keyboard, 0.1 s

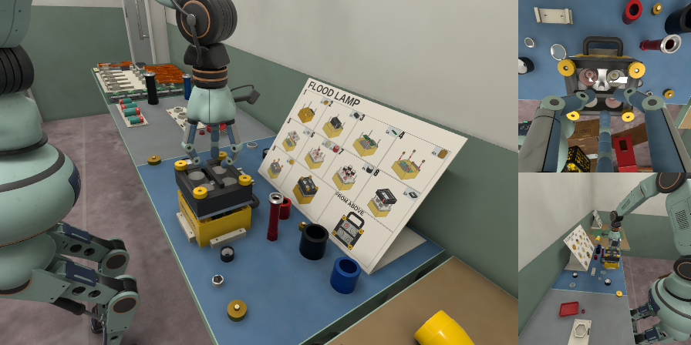R -77 291 506, 1 100 0, 6 0 -100, 33, tips 0 -24 146, 22 11 147, -20 13 146. Base. Camera 459, 3 53 84, 100 -5 0

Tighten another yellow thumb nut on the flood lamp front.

> a21 f1 w6 q5
